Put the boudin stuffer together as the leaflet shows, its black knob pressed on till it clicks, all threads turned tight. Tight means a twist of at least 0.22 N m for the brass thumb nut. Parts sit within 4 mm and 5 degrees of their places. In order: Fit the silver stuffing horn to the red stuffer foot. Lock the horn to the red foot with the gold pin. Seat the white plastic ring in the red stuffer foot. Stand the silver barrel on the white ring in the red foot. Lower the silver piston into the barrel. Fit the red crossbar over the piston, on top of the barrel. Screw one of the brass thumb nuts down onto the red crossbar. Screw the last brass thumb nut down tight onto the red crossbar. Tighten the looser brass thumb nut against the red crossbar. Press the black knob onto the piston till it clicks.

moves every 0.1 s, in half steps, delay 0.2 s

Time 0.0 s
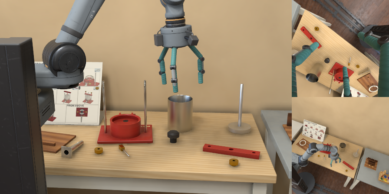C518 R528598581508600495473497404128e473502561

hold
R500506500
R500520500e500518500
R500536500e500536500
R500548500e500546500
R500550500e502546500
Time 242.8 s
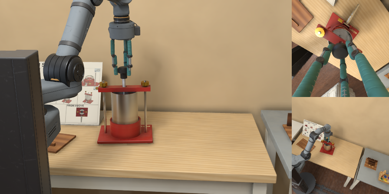C518 R477606666501600501525499597048e453524612

R500498498
R500494498
R500490498
hold
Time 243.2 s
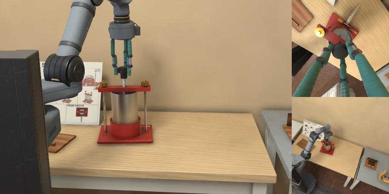C518 R477606666500600500525500597048e453524612

R500492498
hold
hold
hold
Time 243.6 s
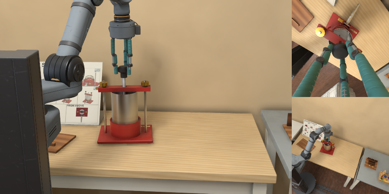C518 R477605666500600500525500597047e453524612

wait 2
R498500498
R498502498
R500504498
R500502498
R500502498
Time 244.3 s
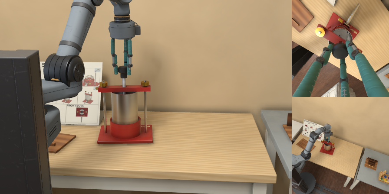C518 R477606666500600500525500597047e453524612

hold
hold
hold
R500502500498500500500
hold
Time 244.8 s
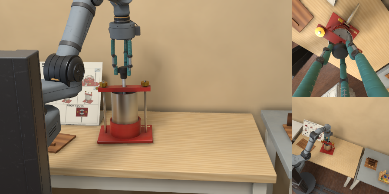C518 R477606666500600500525500597047e453524612

hold
R500504498498500500518
hold
hold
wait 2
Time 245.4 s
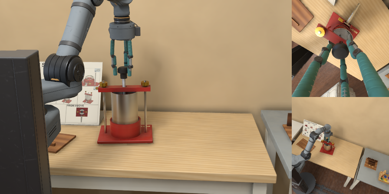C518 R477607666500600500525500597062e453524612

hold
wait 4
R500498500
hold
R500498502
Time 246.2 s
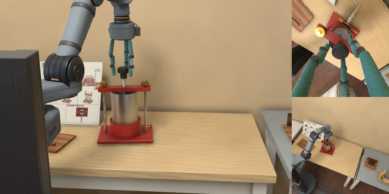C518 R477607666500600499525501597066e453524613

hold
hold
R500490498
R500476498502500500500
